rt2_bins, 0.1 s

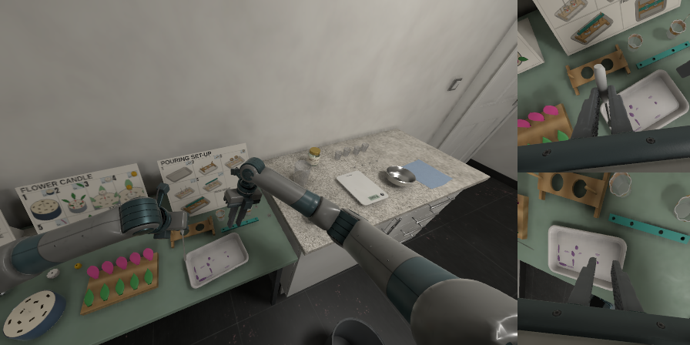R 570 47 991, -13 31 -94, 36 -87 -34, 26. L 534 230 1051, 46 -1 -89, -2 -100 0, 15. Base. Head -6 41. Camera 140 -7 1633, 75 -8 -66, -10 -100 0

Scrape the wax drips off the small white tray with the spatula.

0 125 125 122 128 128 128 203 132 123 126 128 132 132 255 128 128 128 128 128
